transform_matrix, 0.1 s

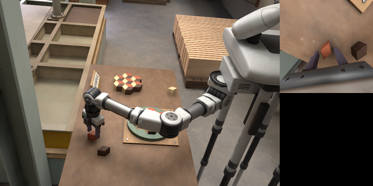R 836 109 45, 0 1 -100, -74 67 0, 50. Base. Camera 683 1073 1020, -4 -80 -59, -100 -1 9
matrix: -0.669 -0.744 -0.001 0.836 -0.744 0.669 0.006 0.109 -0.004 0.005 -1.000 0.045; gripper: 0.050
base: 0.000 0.000 0.000

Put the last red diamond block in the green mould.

matrix: -0.671 -0.741 -0.001 0.836 -0.741 0.671 0.006 0.109 -0.004 0.005 -1.000 0.045; gripper: 0.010
